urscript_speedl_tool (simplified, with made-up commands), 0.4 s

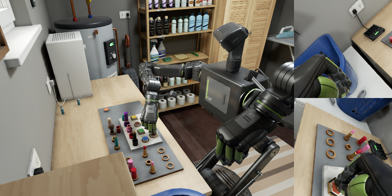R 10 619 761, -1 100 -1, -17 -1 -99, 0, tips 14 42 124, 23 48 125, 6 49 124, -10 42 56, -22 41 51. L 184 368 345, 0 100 -1, 97 0 23, 0, tips 15 -41 123, 24 -49 125, 6 -50 125, -10 -41 61, -22 -40 55. Camera 674, -2 49 87, 100 3 0

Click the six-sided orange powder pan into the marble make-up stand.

right: speedl(in_tool([-0.003, -0.002, 0.023, 0.00, 0.00, 0.00]), a=5)
right: rq_move(255)
right: set_thumb([0.000, 0.000, 0.000])
right: set_index([0.000, 0.000, 0.000])
right: set_middle([0.000, 0.000, 0.000])
right: set_ring([0.000, 0.000, 0.000])
right: set_little([0.000, 0.000, 0.000])
left: speedl(in_tool([0.001, 0.001, -0.001, 0.00, 0.00, 0.00]), a=5)
left: rq_move(255)
left: set_thumb([0.000, 0.000, 0.000])
left: set_index([0.000, 0.000, 0.000])
left: set_middle([0.000, 0.000, 0.000])
left: set_ring([0.000, 0.000, 0.000])
left: set_little([0.000, 0.000, 0.000])
